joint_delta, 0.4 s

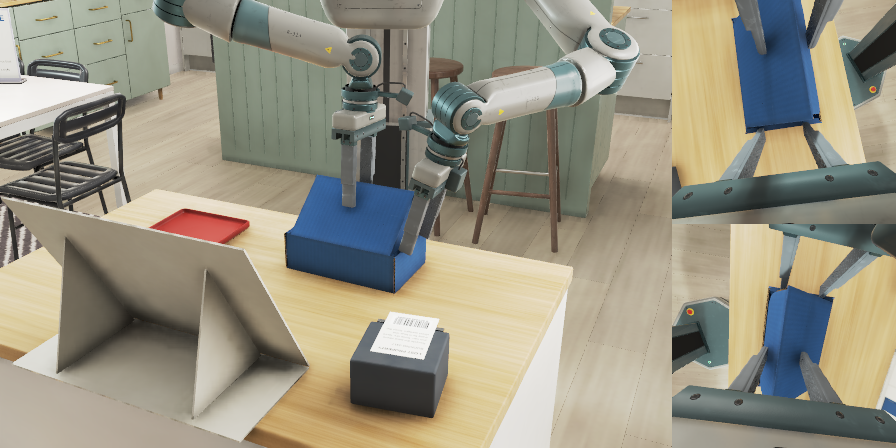R joints 81 14 -108 105 71 -75 25, 514 2 135, 7 -2 -100, 94 -34 7, 59. L joints 56 32 -74 90 74 -77 -57, 583 118 83, -9 -25 -96, -94 35 0, 69. Torso joints 883. Base. Camera 1872 182 674, -90 -15 -40, -15 99 -2

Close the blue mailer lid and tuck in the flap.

R484441432548325421660497 L496496496494493504500502 T499 B500500500
